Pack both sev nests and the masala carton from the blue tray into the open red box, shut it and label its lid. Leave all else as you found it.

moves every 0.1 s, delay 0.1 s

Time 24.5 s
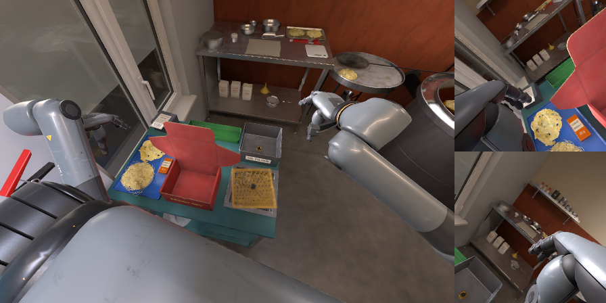C555 R564591345501594534501466594096t517487622i529606623m506607625r482607621e617585239 L404616346500600500478500402096t517513622i529394623m506393625r482393621e430620262 E522555

hold
hold
hold
hold
L502521503497500501500e492498483
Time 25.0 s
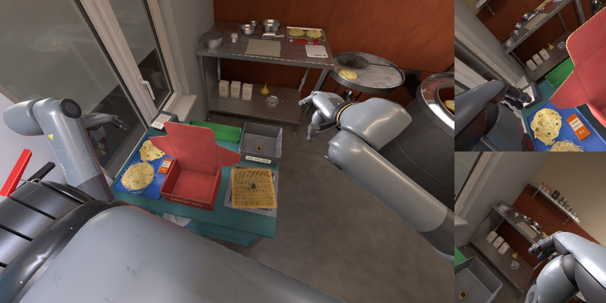C555 R564591345501594534501466594096t517487622i529606623m506607625r482607621e617585239 L404616346500600500478500402096t517513622i529394623m506393625r482393621e431621262 E522555

L503542504495500501500e484495470
L503550503493499501500e491496475
L503550503493499501500
L504551504494499501500
L504551505494499502500e495498492
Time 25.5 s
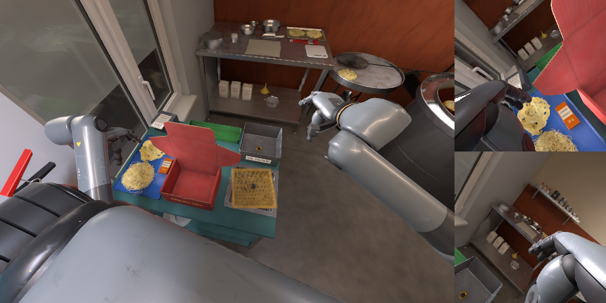C555 R564591345501594534501466594096t517487622i529606623m506607625r482607621e617585239 L406641348498599488480488403096t517513622i529394623m506393625r482393621e429620253 E522555

L501549504493499502500e490497495
R500499500 L494548502493499502500t500498501i500502501m500503500r500503500
L483544501495499501500t500496501i500504501m500505500r500505500
L472538499497499501500m500505500r500505500
L463531497498499501500t500496501i499505501m500505500r500505500
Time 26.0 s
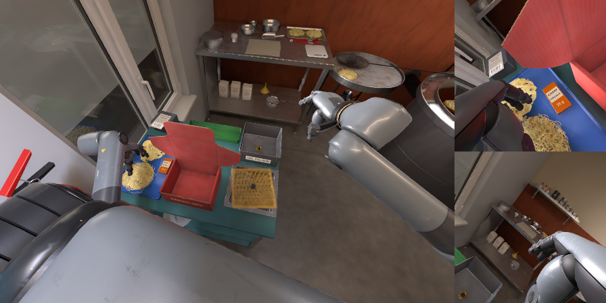C555 R564591345501594534501466594096t517487622i529606623m506607625r482607621e617585239 L399665348496597476482476405095t517509623i529398625m506397625r482398621e424618254 E522555

L462524497498499501500t500494501i500503500m500501500
L474513498t500488502i500506501m500502500
L491504499t500497501i500501500
Lt500502500
Lt500505499m500501500
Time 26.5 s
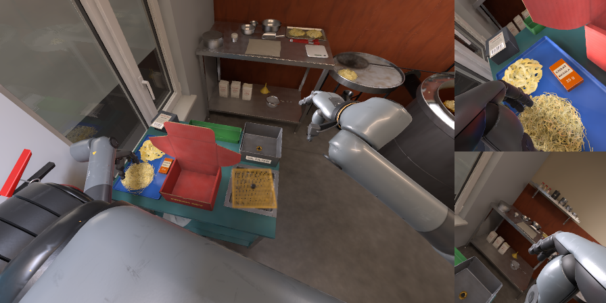C555 R564591345501594534501466594096t517487622i529606623m506607625r482607621e617585239 L388672347495597474483474405085t517503624i528402625m506400625r483401621e420617257 E522555

hold
hold
hold
L500501501
hold
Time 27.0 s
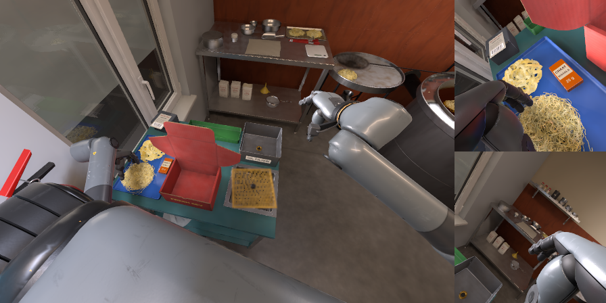C555 R564591345501594534501466594096t517487622i529606623m506607625r482607621e617585239 L388672347495597474483474405088t517505624i528402625m506401624r483401621e420617257 E522555

L500500500
hold
hold
Le507503504
Le519508510
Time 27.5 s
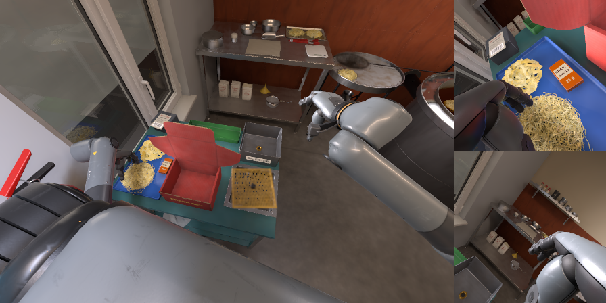C555 R564591346501594534501466594096t517487622i529606623m506607625r482607621e617585239 L388672347495597475483474405088t517505624i528402625m506401624r483401621e421617258 E522555

Le526510515
Le527509517
L501500500e519506513
Le508502506
hold
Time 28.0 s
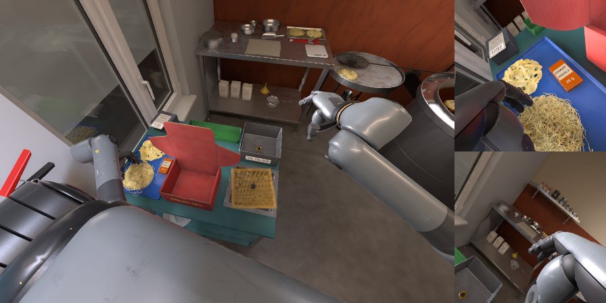C555 R564591345501594534501466594096t517487622i529606623m506607625r482607621e616585239 L388672347495597475483474405088t517505624i528402625m506401624r483401621e432621264 E522555

hold
hold
L504514518495500500500
L507529534491500501500
L505535531492501502500
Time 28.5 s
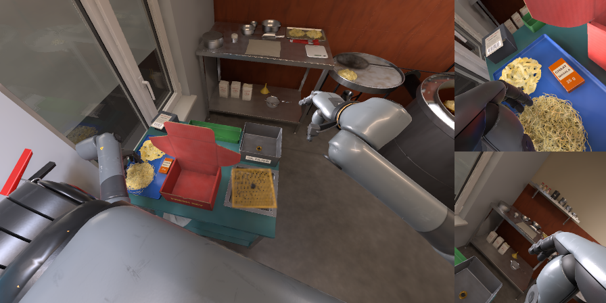C555 R564591346501594534501466594096t517487622i529606623m506607625r482607621e617585240 L389678355495595468483468407088t517506624i528402625m506401625r483401621e430619273 E522555

L502532517495501502500
L500519501
L498505489
L497500484
L497500487
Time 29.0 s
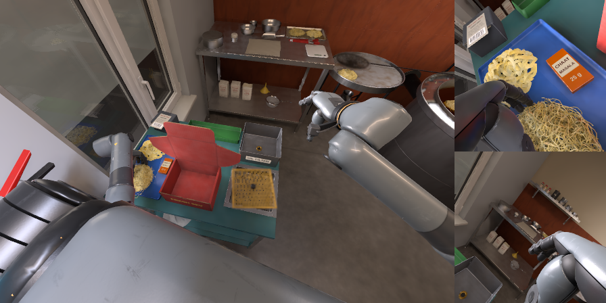C555 R564591346501594534501466594096t517487622i529606623m506607625r482607621e617585240 L389687355493593464483464409088t517506624i528402625m506399624r483401621e429618276 E522555

L500501503500502500500
L502501518500503500500
L503505516
L501510506500501500500
L501512499
